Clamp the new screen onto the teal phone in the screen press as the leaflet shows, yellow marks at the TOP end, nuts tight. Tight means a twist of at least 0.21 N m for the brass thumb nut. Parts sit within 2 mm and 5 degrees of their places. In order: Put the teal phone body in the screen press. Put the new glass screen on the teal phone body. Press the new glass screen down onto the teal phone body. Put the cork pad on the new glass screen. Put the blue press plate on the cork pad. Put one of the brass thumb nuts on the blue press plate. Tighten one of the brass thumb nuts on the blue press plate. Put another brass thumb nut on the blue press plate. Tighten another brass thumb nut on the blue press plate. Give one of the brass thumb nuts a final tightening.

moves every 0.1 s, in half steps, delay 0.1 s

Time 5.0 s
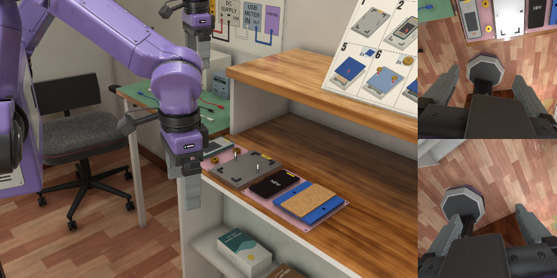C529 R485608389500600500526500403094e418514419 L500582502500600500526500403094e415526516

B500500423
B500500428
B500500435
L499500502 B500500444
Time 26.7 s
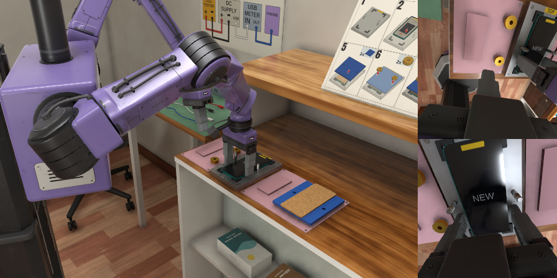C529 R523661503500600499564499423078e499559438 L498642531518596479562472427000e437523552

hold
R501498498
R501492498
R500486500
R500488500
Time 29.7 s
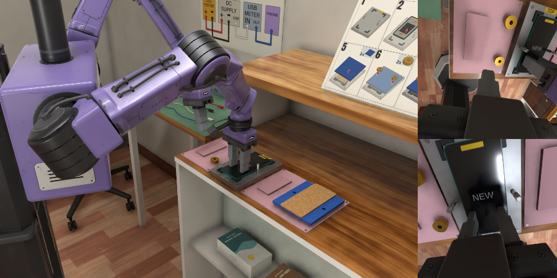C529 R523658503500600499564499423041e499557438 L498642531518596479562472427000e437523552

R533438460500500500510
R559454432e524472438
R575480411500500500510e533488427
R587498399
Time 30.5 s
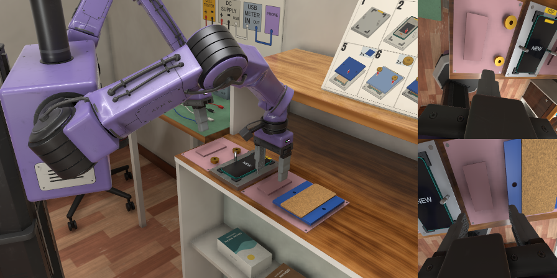C529 R549650473500600500564500423080e507552415 L498642531518596479562472427000e437523552

R580504405500500500504
R566504422
R548502443
R527500468
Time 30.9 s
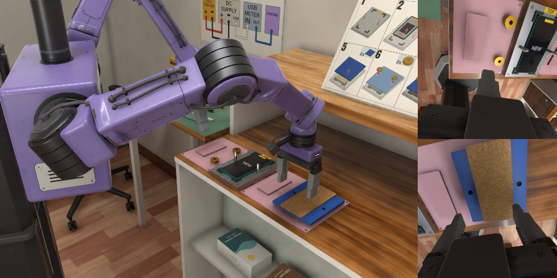C529 R560651459500600500564500423084e509555406 L498642531518596479562472427000e437523552

hold
hold
hold
R499522502500502500493
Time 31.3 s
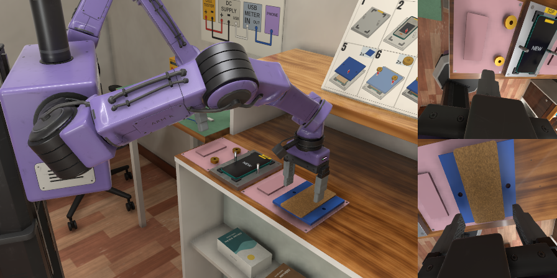C529 R561651459500600500564500423081e510556405 L498642531518596479562472427000e437523552

R497542501
R498550499
R500542500
R500528500
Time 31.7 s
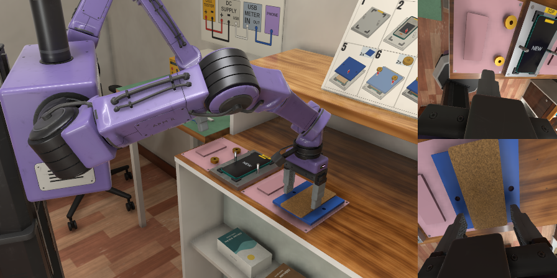C529 R561658459500600500564500423077e511559407 L498642531518596479562472427000e437523552

R500520500
R500512500
R500508500
hold
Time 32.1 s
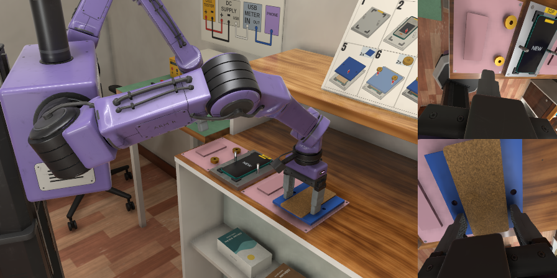C529 R561661459500600500564500423077e511561408 L498642531518596479562472427000e437523552

hold
R500502500500500500488
hold
hold
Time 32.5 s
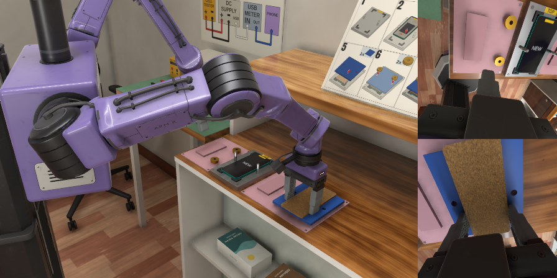C529 R561661459500600500564500423069e511561408 L498642531518596479562472427000e437523552

hold
R498498499
R498482499
R497464503
R485446518e489468495
R467440538e485462504
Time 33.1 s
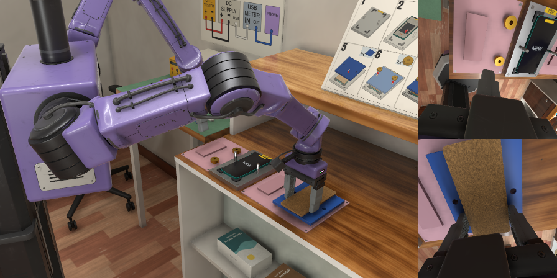C529 R560656459500600500564500423069e510558407 L498642531518596479562472427000e437523552

R444454565e482464525
R427476583e481472546
R417494596e480482559
R413500599e477486564
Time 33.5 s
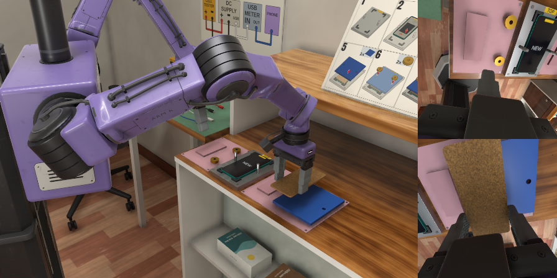C529 R551650470500600500564500423069e507553414 L498642531518596479562472427000e437523552

R413500599e475490565
R413500599e473496569
R413500599e469498569
R417500596e469504569
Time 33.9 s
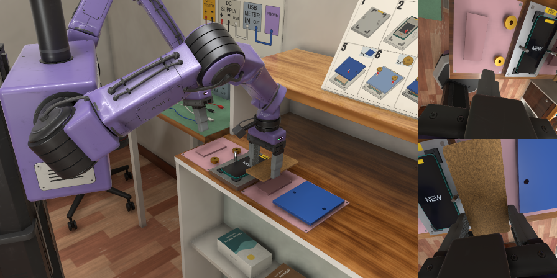C529 R534650490500600499564500423069e503552426 L498642531518596479562472427000e437523552

R427510583e472510562
R443522564e480518550
R465536539
R485542518
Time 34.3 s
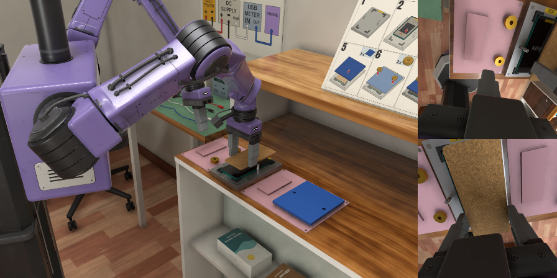C529 R524653502500600499564500423069e499554436 L498642531518596479562472427000e437523552

R498530504
R500516500
R501502498501500498500
hold
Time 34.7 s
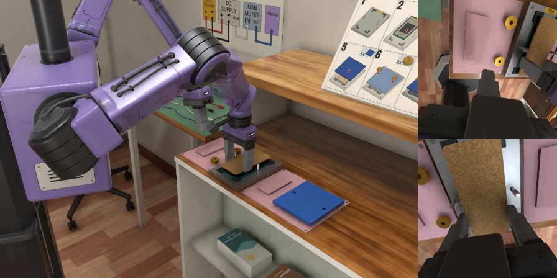C529 R523658503500600500564500423069e499557437 L498642531518596479562472427000e437523552

hold
R500504500504498500500
R502510501509498500500
R503512499
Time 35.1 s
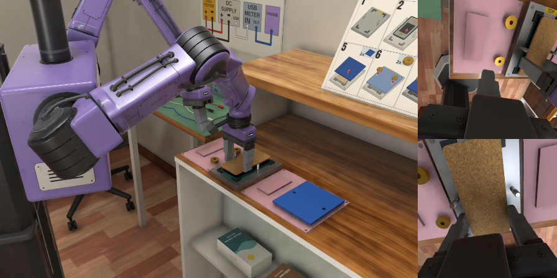C529 R523658503500600501564501423069e499556437 L498642531518596479562472427000e437523552

R501508498
R500504500502500501500
R500502500
R500502500
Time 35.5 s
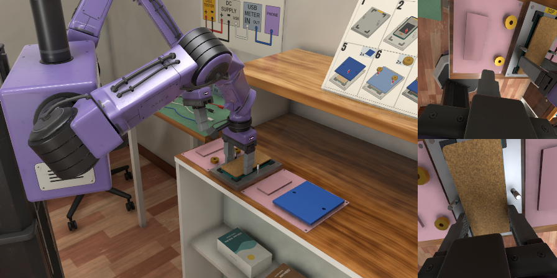C529 R523659503500600504564503424069e500557436 L498642531518596479562472427000e437523552

hold
hold
R499500502
R499500502500498500500
hold
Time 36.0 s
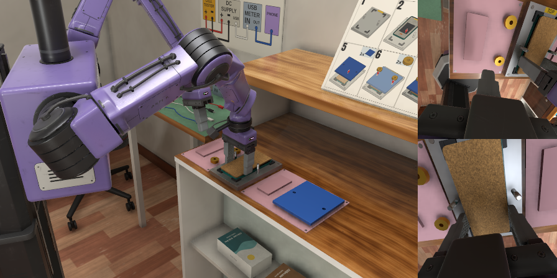C529 R523660503500600504565503424069e500557436 L498642531518596479562472427000e437523552

hold
hold
R500500500500500500510
hold
hold
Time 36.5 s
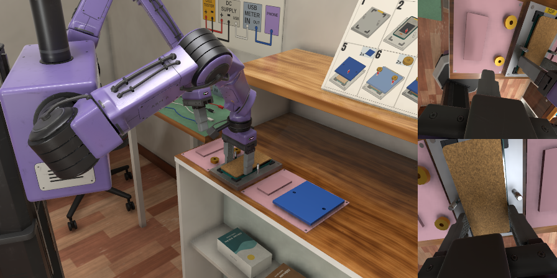C529 R523660503500600504565503424079e500557436 L498642531518596479562472427000e437523552

hold
R500498500
R500482500
R503464497500500500493 L502500496
R519448482502500501500 L513502486
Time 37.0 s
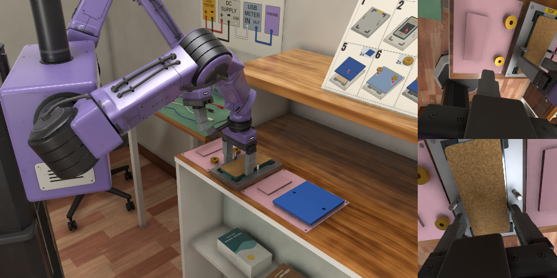C529 R523658503500600504565503424074e500555435 L498642531518596479562472427000e437523552

R538446464504500502489 L529504474502500501500
R563462438503500503500e527486435 L554510454
R582484421504500506488e537504429 L574514434504500502500
R593502410e540520426 L589516420503502503500
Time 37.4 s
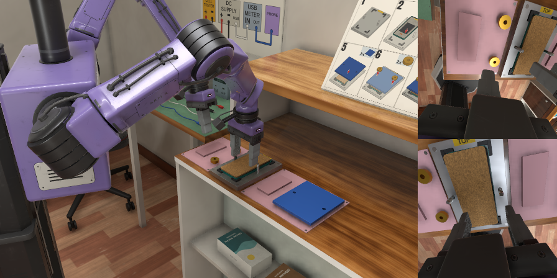C529 R532650495498600506565505424049e503552425 L505644524517596480562474426000e446525546

R596508409504502506489 L597518412505502504500
R595508411504500506500 L598518410
R593506410504500506488 L598518410504500502500
R594506409505500504500 L598516410504500502500
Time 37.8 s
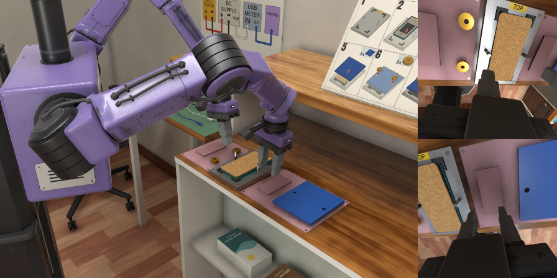C529 R547651481495600508565510424026e509557413 L520647511515597482562477425000e460531533

R594508409503502503489 L598516410504500502500
R596508409503502503500 L600518409504500502500
R593506410502500505492 L599518411504500502500
R590506413504500506500 L597518412
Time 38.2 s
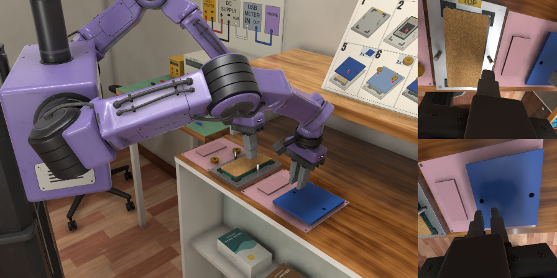C529 R565652463492599511564514424004e512564405 L539650493512598485563481425000e471542519

R585506420505500504495 L588516417502500501500e548588456
R569506435503500503500 L573512432502500501500e539582476
R550504452 L555508452e529568489
R527502475 L530504476e516540494
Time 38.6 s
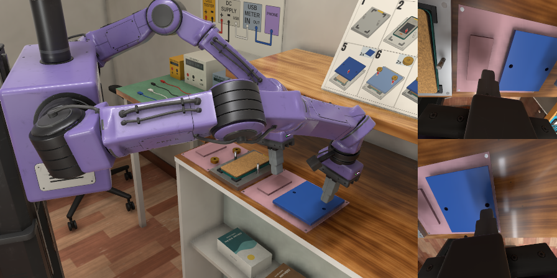C529 R577653451489598513564517425000e514573404 L552652481511598486563482424000e478556513

Le505516498
L503498499501500498500
hold
hold
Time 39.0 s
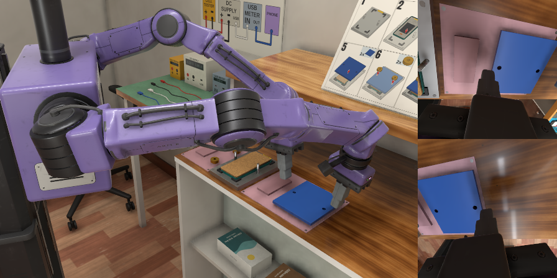C529 R579653449489599513564517425000e514574405 L554653479511598486563482424000e479558512

R500500500 L491494509502500501510e498490514
L478488519503500503528e492478527
L452486538506498505500e483454534
L429488556507498508524
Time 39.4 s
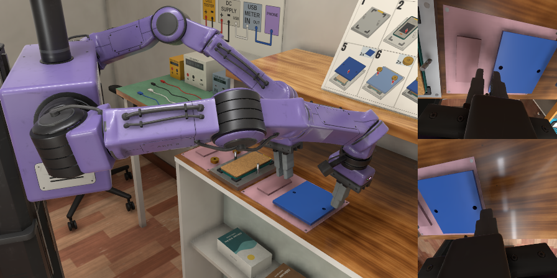C529 R580653449489599513564517425000e514574404 L551651482510599488563484424028e478555516

L407492570511498509500
L399494577512498512522
L399494577512498512500
L406494572512498512509
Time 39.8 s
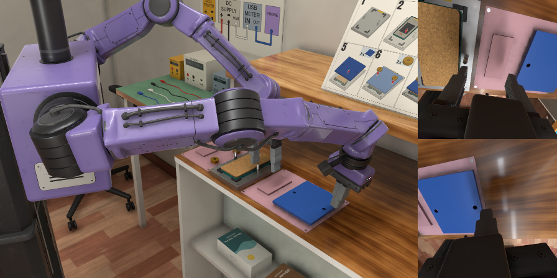C529 R579653449489599513564517425000e514574404 L537650493506600494565492424075e471542521

L423496559511498509500
L443498544507500508500
L466498526
L486500511503500503500
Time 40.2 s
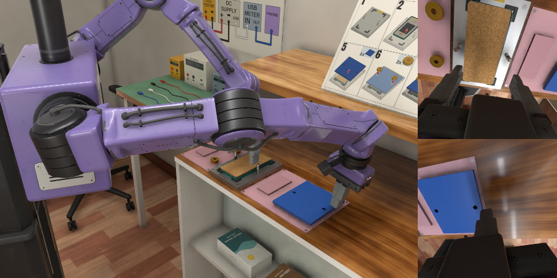C529 R579653449489599513564517425000e514574404 L524649503501600500565499424084e467536524

L497500503
hold
hold
L499522497499502502493
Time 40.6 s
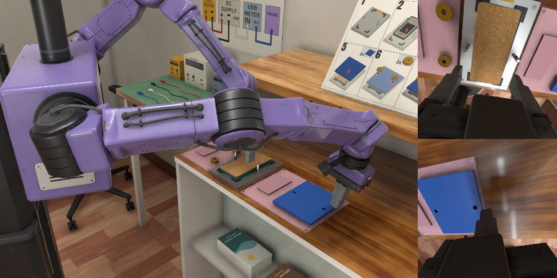C529 R580653449489599513564517425000e514574404 L523649503500600501566500424084e466536523

L501544498497504501500
L501552498
L503542499
L501528498
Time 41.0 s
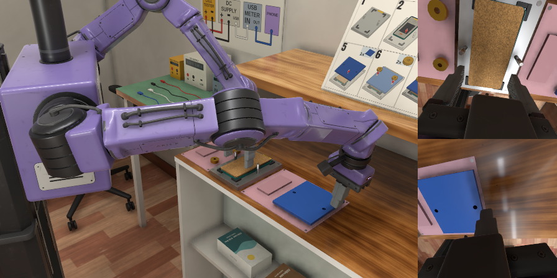C529 R580653449489599513564517425000e514574404 L523656503499600499564500423077e470540523

L498520499
L500512500
L500508500
L500504500
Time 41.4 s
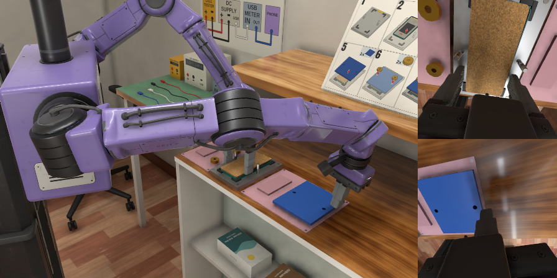C529 R579653449489599513564517425000e514574404 L523660503500600499564500423077e471542522

hold
hold
hold
L500500500500500500488
